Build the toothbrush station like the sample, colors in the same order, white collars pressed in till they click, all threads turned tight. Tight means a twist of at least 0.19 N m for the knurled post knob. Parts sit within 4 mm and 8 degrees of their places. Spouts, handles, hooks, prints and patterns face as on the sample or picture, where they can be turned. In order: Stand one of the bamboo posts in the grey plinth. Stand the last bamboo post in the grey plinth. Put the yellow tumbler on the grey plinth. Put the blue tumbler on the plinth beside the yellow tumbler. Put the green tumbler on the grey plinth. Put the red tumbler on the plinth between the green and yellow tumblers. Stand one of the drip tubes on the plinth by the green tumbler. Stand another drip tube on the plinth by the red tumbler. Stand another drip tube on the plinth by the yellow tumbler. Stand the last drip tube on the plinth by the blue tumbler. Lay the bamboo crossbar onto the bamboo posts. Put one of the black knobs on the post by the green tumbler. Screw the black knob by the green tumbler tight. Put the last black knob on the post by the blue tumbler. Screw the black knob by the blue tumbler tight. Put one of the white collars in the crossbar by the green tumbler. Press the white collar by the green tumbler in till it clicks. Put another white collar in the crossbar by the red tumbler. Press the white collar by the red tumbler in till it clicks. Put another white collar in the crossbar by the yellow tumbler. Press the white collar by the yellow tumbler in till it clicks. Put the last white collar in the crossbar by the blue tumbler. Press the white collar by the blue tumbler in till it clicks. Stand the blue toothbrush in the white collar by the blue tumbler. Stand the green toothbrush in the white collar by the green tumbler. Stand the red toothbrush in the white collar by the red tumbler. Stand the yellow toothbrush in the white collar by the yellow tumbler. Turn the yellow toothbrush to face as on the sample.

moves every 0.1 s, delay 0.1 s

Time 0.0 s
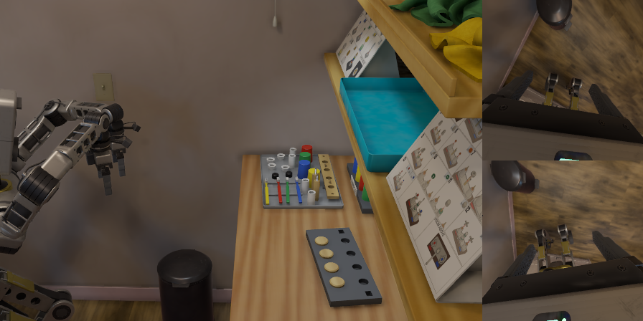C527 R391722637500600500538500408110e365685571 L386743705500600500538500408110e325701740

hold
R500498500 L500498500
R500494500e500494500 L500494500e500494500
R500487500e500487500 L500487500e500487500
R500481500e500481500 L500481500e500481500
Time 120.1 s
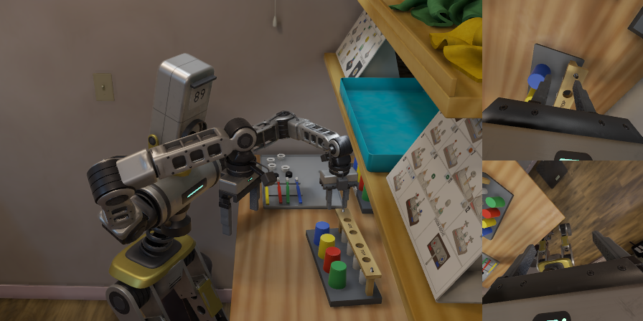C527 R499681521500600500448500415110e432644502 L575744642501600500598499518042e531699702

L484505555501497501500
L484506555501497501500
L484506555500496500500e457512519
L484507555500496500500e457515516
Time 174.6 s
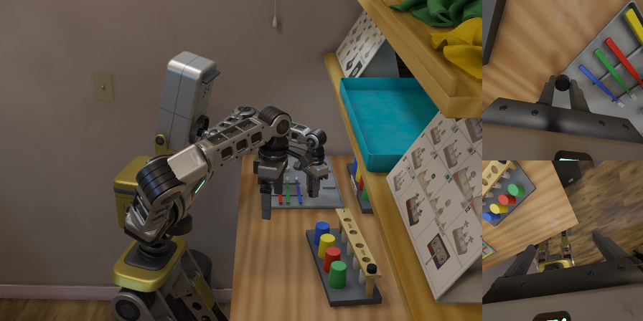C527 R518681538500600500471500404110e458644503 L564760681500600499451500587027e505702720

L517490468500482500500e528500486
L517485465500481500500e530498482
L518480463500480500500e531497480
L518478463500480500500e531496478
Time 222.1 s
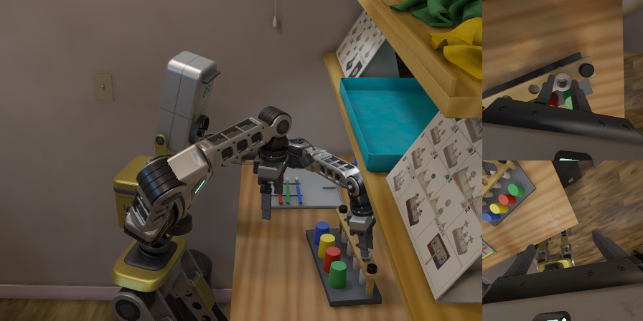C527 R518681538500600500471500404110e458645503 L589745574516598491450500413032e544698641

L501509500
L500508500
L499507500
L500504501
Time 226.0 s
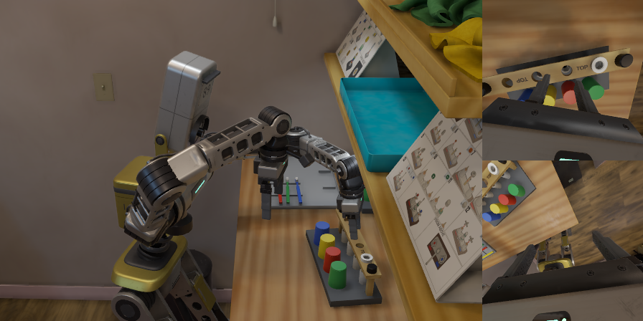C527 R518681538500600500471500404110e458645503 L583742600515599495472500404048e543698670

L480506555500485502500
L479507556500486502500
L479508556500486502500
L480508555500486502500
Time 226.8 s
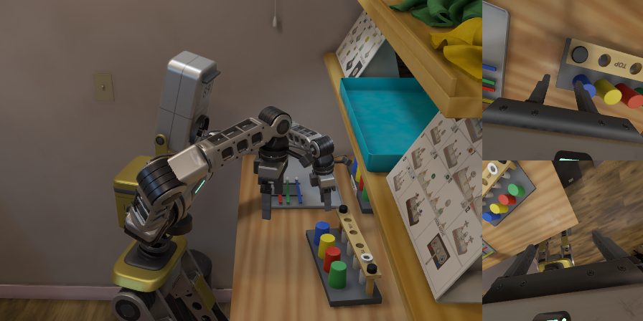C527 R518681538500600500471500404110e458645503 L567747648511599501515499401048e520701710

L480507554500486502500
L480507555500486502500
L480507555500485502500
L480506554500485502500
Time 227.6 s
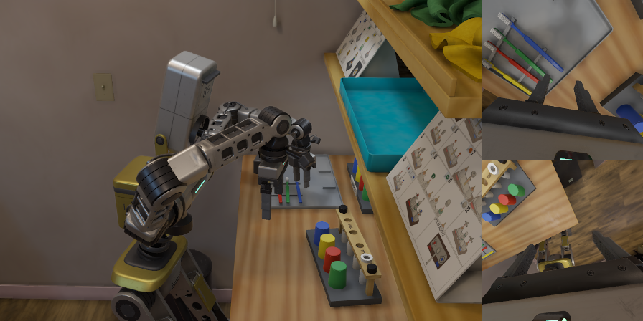C527 R518681538500600500471500404110e458645503 L552752695505600502555499416048e483699728

L480505555500485501500e468499502
L480505554499485501500e470501501
L480505554499486501500
L480505554499486501500
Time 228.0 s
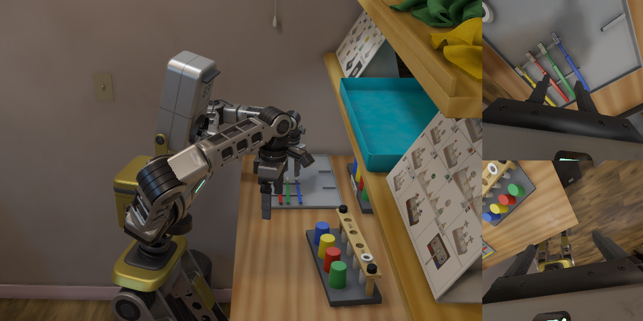C527 R518681538500600500471500404110e458644503 L544754718503600502571499430048e470698729

L480506554499486502500
L480506554499486501500
L481507553499486501500e493500499
L482511550499486501500e499503500
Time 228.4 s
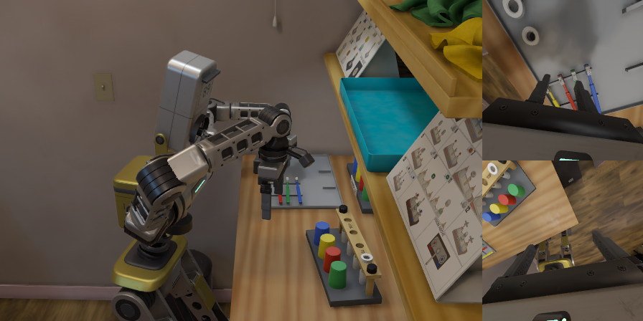C527 R518681538500600500471500404110e458644503 L537757742501600501584499446048e465697728

L484514544500488501500e504504501
L489518533500491500500
L493519520500495500500
L497514509501498500500
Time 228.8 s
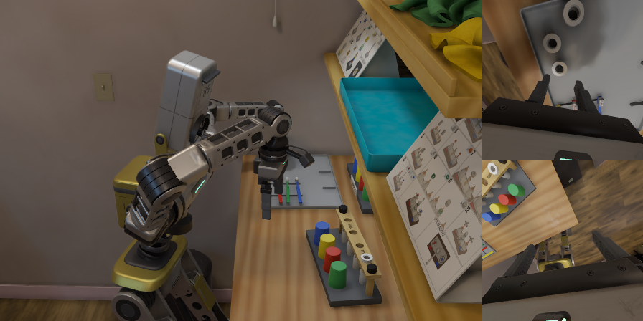C527 R518681538500600500471500404110e458644503 L532764759500600499592499460048e467699728

L499508503501499500500
hold
hold
hold
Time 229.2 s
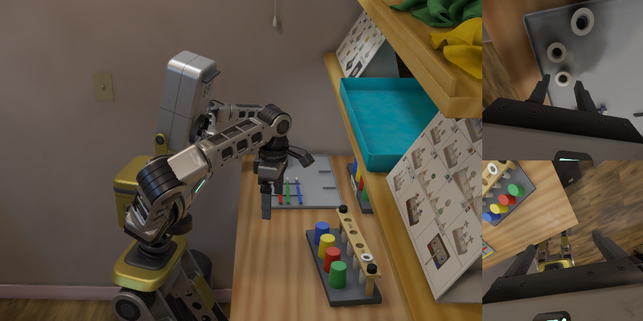C527 R518681538500600500471500404110e458644503 L531767760500600500592500461048e467699728

L500500500
L500501500
L501506500
L501512500
L501512500
L500509500500499500480
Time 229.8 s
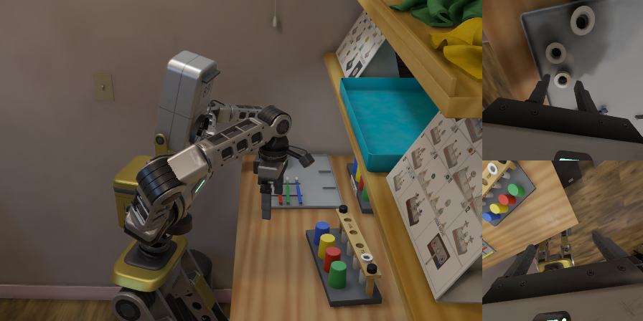C527 R518681538500600500471500404110e458644503 L531770760500600500592500461048e468699729

L500505500
L500503500
hold
hold
L500503500500501501495
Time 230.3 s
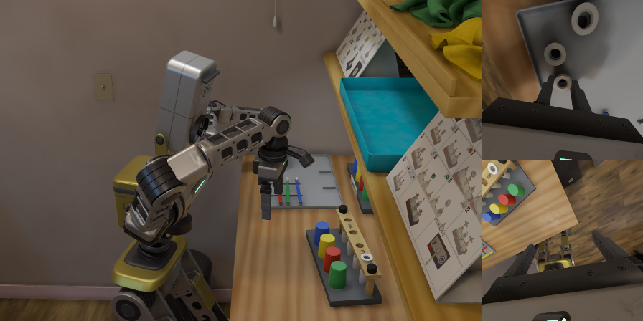C527 R518681538500600500471500404110e458644503 L531771760500600500593500462032e469699729

hold
L500503500500500500500
hold
hold
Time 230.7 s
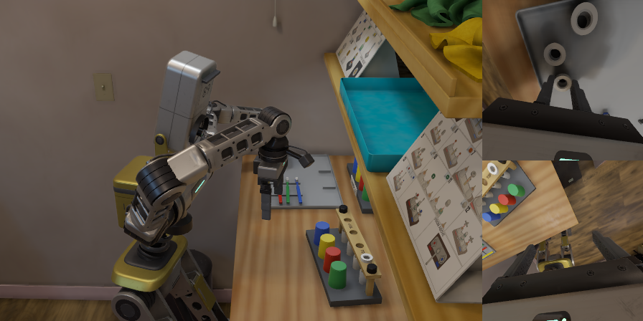C527 R518681538500600500471500404110e458644503 L531771760500600500592500462032e469699729

L500498499
L501493496
L503486490
L506480481
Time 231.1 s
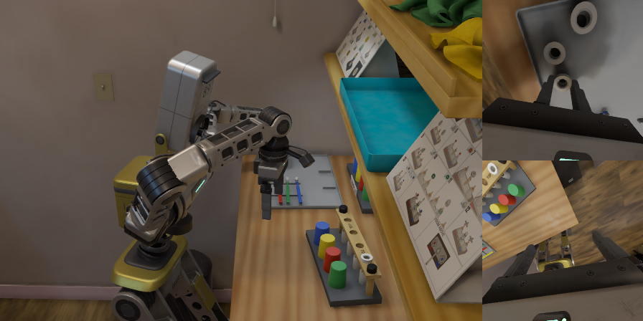C527 R518681538500600500471500404110e458644503 L532769759500600500592500462032e468699729

L509478469e494499500
L513478459e494499499
L515478452e499500500
L515479449
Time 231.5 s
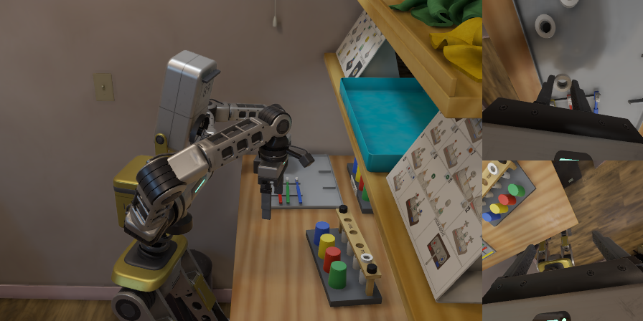C527 R518681538500600500471500404110e458644503 L535760745500600501592500462032e465698728

L516478448
L516479448
L516479449
L516478449
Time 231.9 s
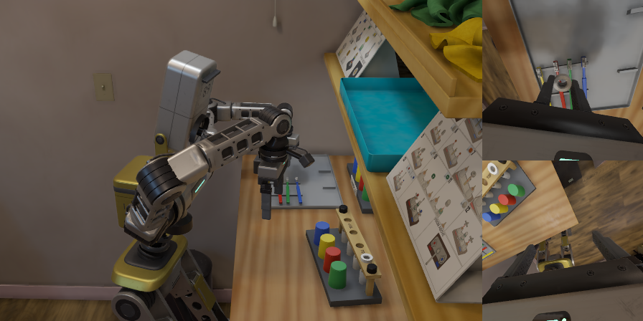C527 R518681538500600500471500404110e458644503 L541751722500600501592500462032e470697729

L516478448e529504500
L516480448e533506499
L516482448
L516484448
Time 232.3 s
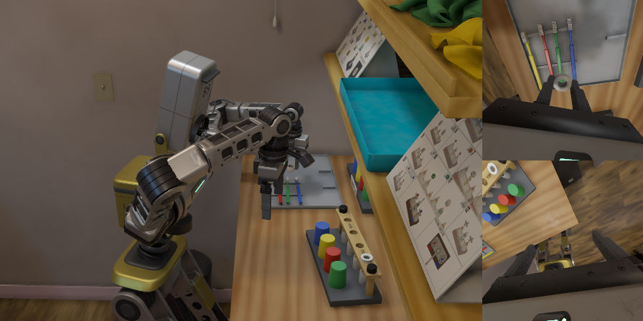C527 R518681538500600500471500404110e458644503 L547742700500600500592500462032e484699727

L515487446
L515490445
L515494444
L514498444
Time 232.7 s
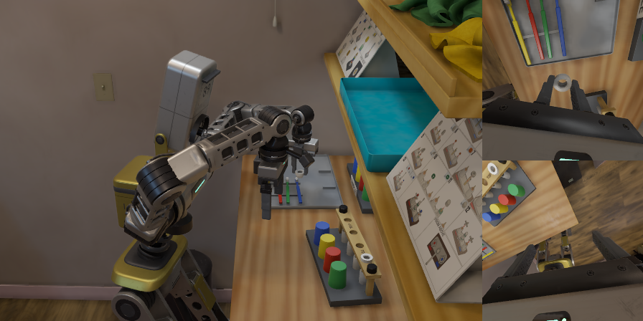C527 R518681538500600500471500404110e458644503 L553737677500600500592500462032e502699722

L514501444
L514504444
L513507444
L512510445e539501467
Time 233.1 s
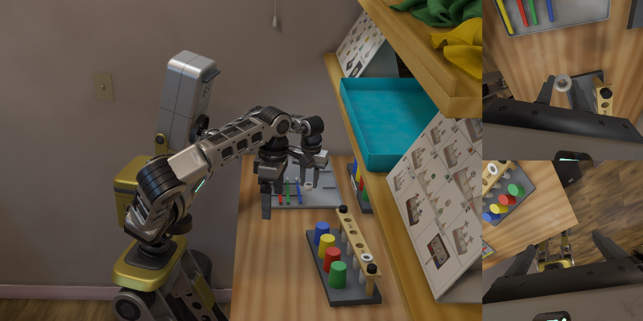C527 R518681538500600500471500404110e458644503 L557737652500600500592500462032e521701709

L512512445e537500464
L513512445
L514512445
L515512445
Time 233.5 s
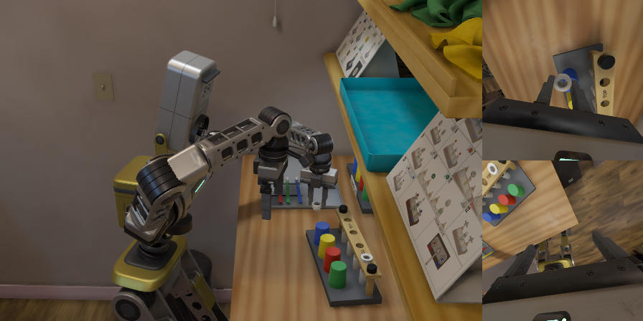C527 R518681538500600500471500404110e458644503 L562742629500600500592500462032e535701691

L517510446
L520507447
L524502451
L529496457
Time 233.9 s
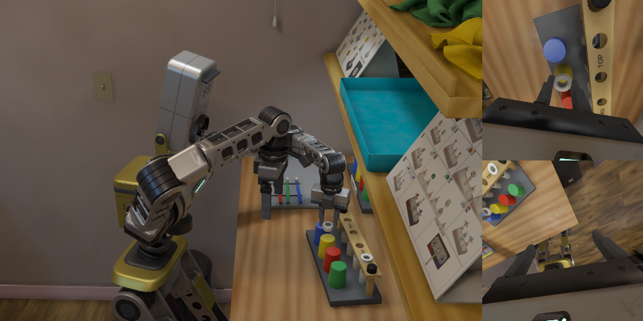C527 R518681538500600500471500404110e458644503 L568746605499600500592501462032e544702669

L533487469
L536483481
L533489490
L527498494
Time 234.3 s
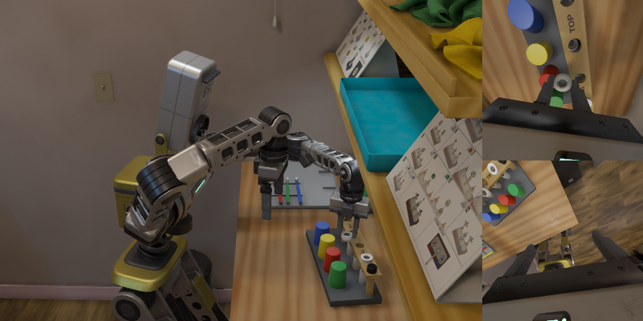C527 R518681538500600500471500404110e458644503 L582741593500600500592501462032e545698652

L517505497
L508508499
hold
L501503501
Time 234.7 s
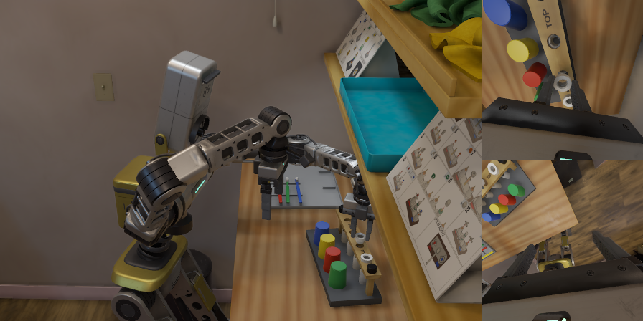C527 R518681538500600500471500404110e458644503 L587744591500600500592500462032e545699649

hold
hold
hold
L500503500
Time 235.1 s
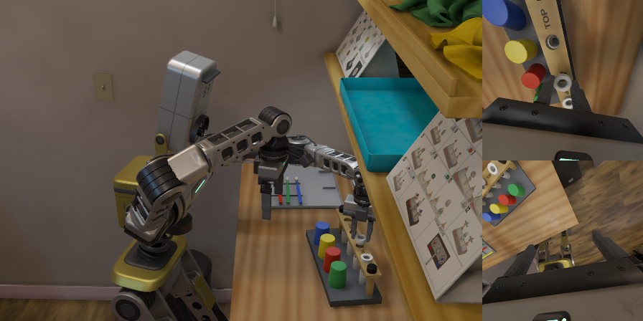C527 R518681538500600500471500404110e458644503 L588744591500600500592500462032e545699649

L500507500
L500510500
L500510500
L499508501
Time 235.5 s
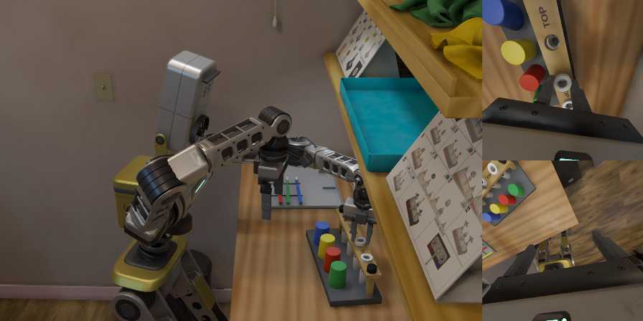C527 R518681538500600500471500404110e458644503 L588748591500600500592500462032e545701649

L499506501
hold
hold
hold
L500501500500500501516
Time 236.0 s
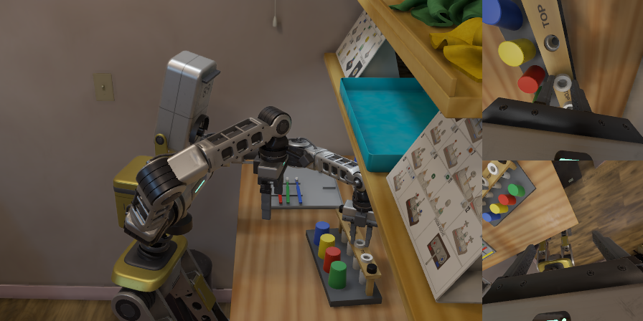C527 R518681538500600500471500404110e458644503 L587749591500600500592500462032e545701650

L500499500
L500495500
L500490500
L500491500
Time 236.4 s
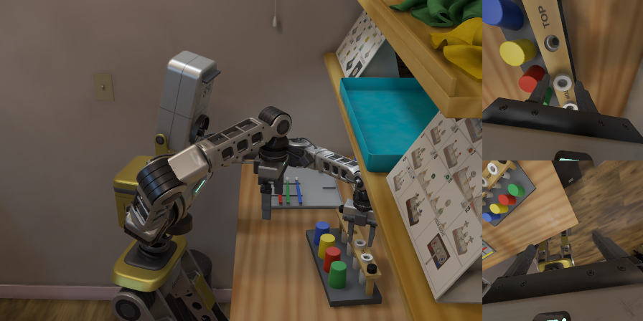C527 R518681538500600500471500404110e458644503 L587747591499600500592500462048e545700649

L500495500500500500466
hold
L500500500
L500502500
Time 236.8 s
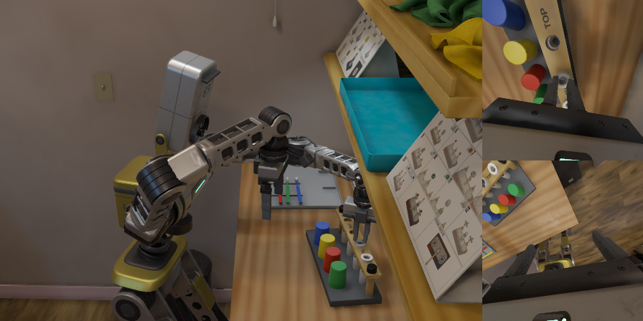C527 R518681538500600500471500404110e458644503 L587746591499600500592500462014e545700649

L500504500
L500508500
L500511500
L500513500
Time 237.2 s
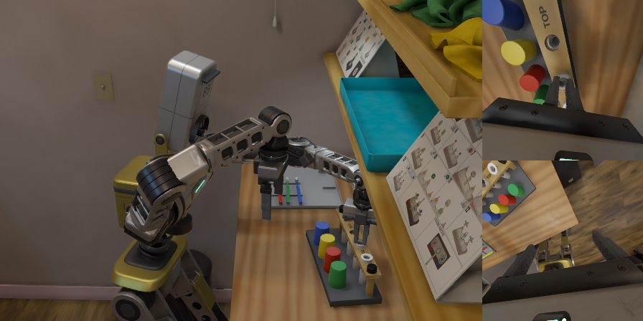C527 R518681538500600500471500404110e458644503 L587747591500600500592500462014e545701649

L500518500
L500520500
L500522500
L500523500
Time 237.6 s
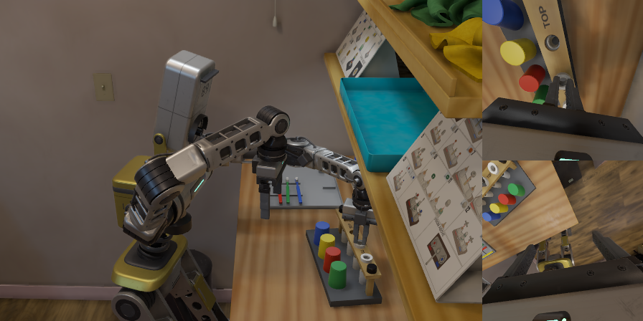C527 R517681538501600500471500404110e458644503 L587747591501600499592499462014e545701649

hold
hold
L500525500
L500526500
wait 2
L500512500
L500500500
L499494503
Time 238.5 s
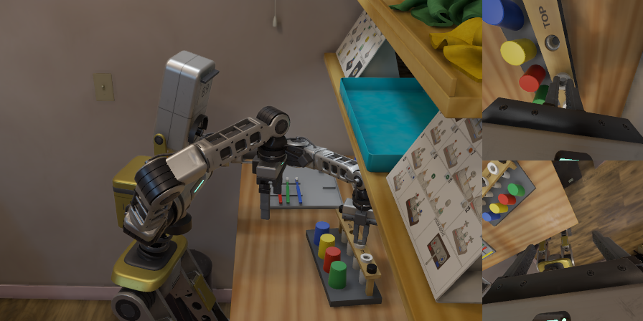C527 R518681538500600500471500404110e458645503 L588747591500600500592501462014e545701649

L496489507
L490487518499499499500
L485489530500498500534
L480494542500498500500
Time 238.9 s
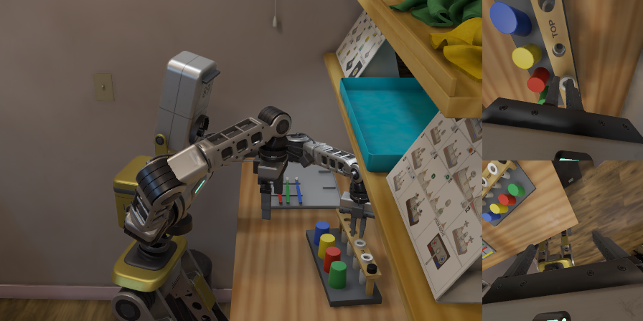C527 R518681538500600500471500404110e458644503 L584743599500600500593500463032e545699659

L476497548500498500500
L475501552500498501500
L476503553500498501500
L477504554500498501500
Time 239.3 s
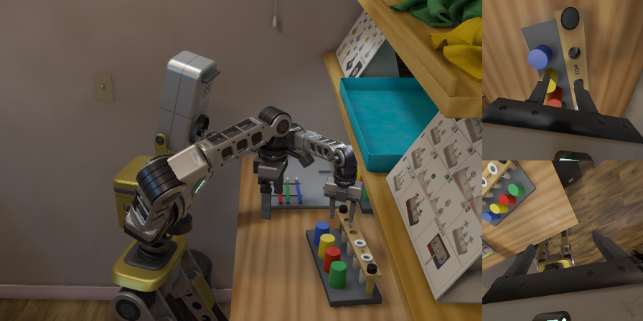C527 R518681538500600500471500404110e458644503 L575742621500600499594500466048e540701683

L477504554500498501500
L478505554500498501500
L479506554501497500500
L480506554501497500500
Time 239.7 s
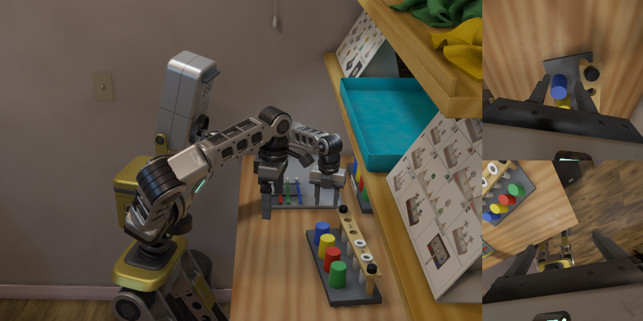C527 R518681538500600500471500404110e458644503 L566744644500600500595500469048e527702703

L480506554500498501500
L480506555500498501500
L481506555500498500500
L481506554500498500500
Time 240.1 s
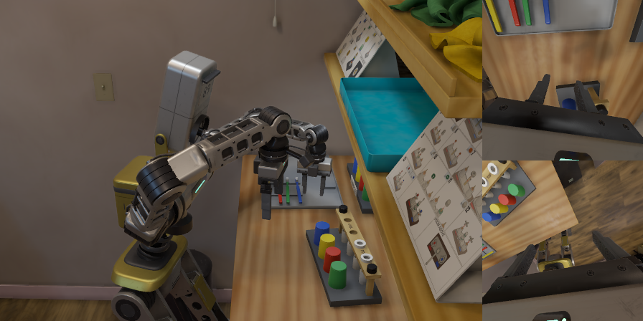C527 R518681538500600500471500404110e458644503 L559747668500600499596500472048e508701719

L481506554501498501500
L481506554501497501500
L482506555
L482506555500498500500e459495509
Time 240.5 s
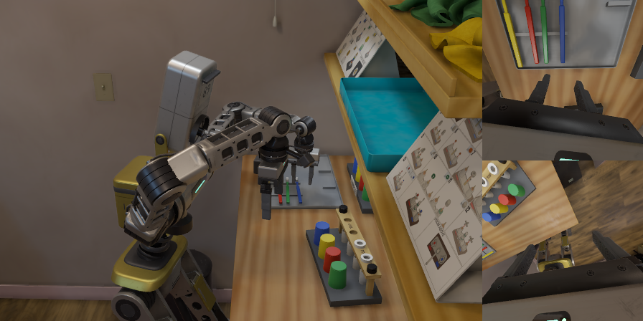C527 R518681538500600500471500404110e458644503 L552749691500600500597500475048e489698726

L482506555500497500500e461498506
L483506555
L483506555501498500500
L483506555501498500500
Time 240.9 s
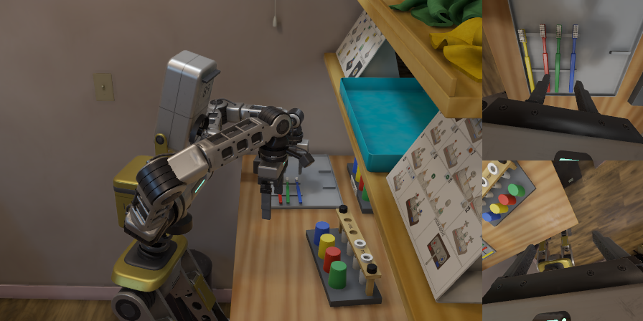C527 R518681538500600500471500404110e458644503 L545752715500600500598500478048e475697728

L483506555500498500500
L484506555500498500500
L484506555501497500500e492502500
L483507555501497500500
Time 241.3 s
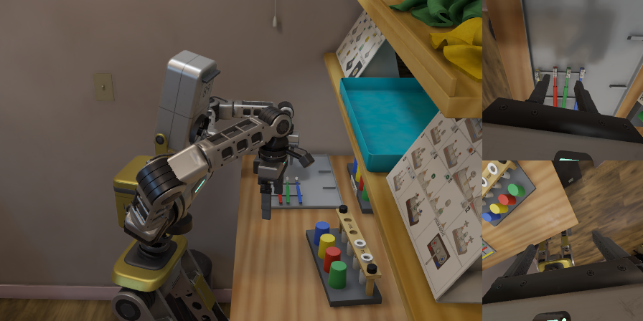C527 R518681538500600500471500404110e458644503 L539754739500600500598500482048e468696728

L483508555
L483509555500498500500
L485510552500498500500
L487515546501498500500
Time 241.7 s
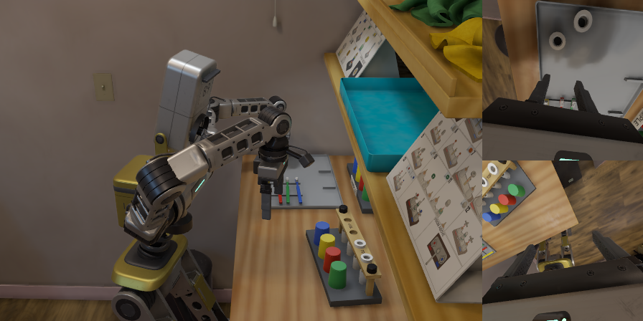C527 R518681538500600500471500404110e458644502 L533758762500600499599500485048e470696729

L490518536e515508501
L494518522501499500500
L498516510
L500510504
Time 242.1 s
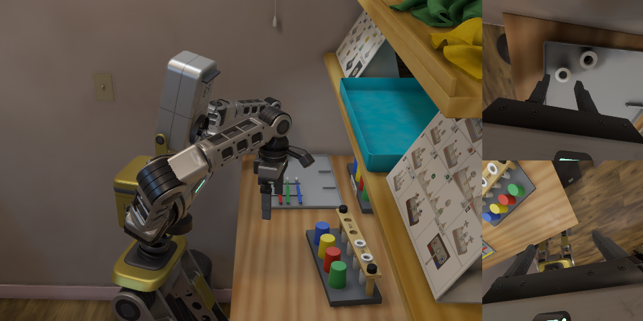C527 R518681538500600500471500404110e458644503 L530766773500600500599500487048e475699728

hold
hold
hold
L500506500
L501513499
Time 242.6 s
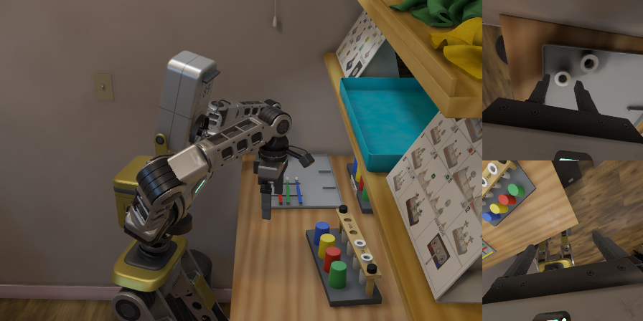C527 R518681538500600500471500404110e458644503 L530767774500600500599500487048e476699728

L501513499
L501509500500500500480
L500505500
L501503500
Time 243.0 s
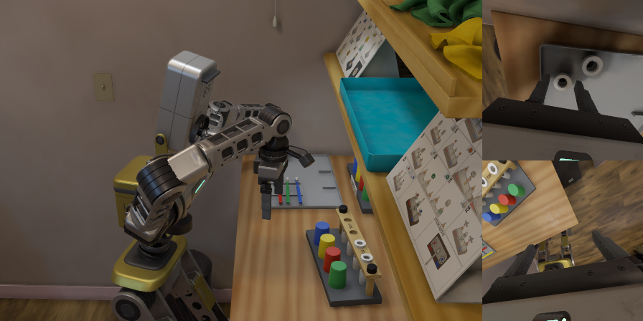C527 R518681538500600500471500404110e458644503 L531771773500600500599500487033e477700728

hold
hold
L500503500500500500493
L500503500500500500504
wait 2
L501499498
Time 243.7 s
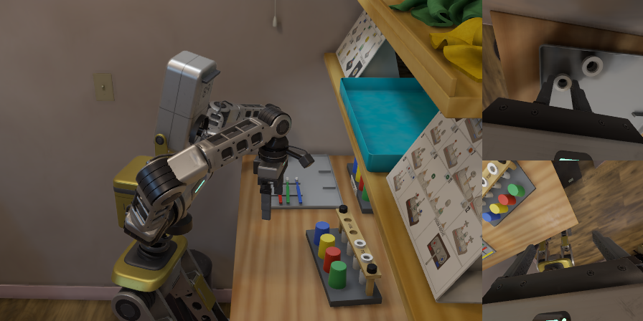C527 R518681538500600500471500404110e458644503 L531771773500600500599500487033e477700728

L502494496
L503488490
L506483483
L510482471
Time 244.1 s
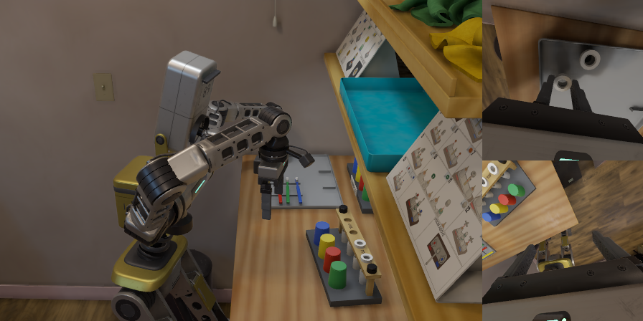C527 R518681538500600500471500404110e458644503 L532767769500600500599500487033e474698729

L514483461
L516482454e490499500
L518480451
L518477450
